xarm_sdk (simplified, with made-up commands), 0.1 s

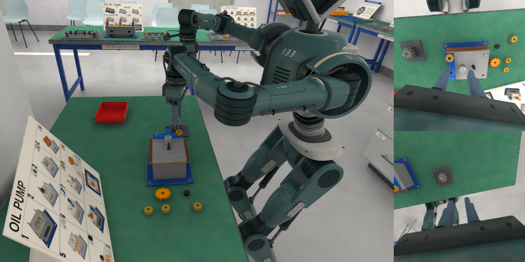R 392 -277 260, 0 0 -100, 0 -100 0, 26. L 459 22 197, 0 0 -100, 29 96 0, 40. Base. Camera 526 830 638, -15 -84 -52, -99 14 4
right.set_servo_cartesian([391.6, -276.8, 259.8, 179.9, 0.3, 0.0])
right.set_gripper_position(198)
left.set_servo_cartesian([459.0, 21.6, 196.7, 180.0, 0.2, 163.0])
left.set_gripper_position(307)
base.move(0.0, 0.0, 0.0)

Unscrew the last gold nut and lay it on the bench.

right.set_servo_cartesian([391.9, -276.8, 259.6, 179.9, 0.3, 0.0])
left.set_servo_cartesian([449.2, -3.4, 183.7, 180.0, 0.2, 145.5])
base.move(-0.2, -0.1, 0.0)
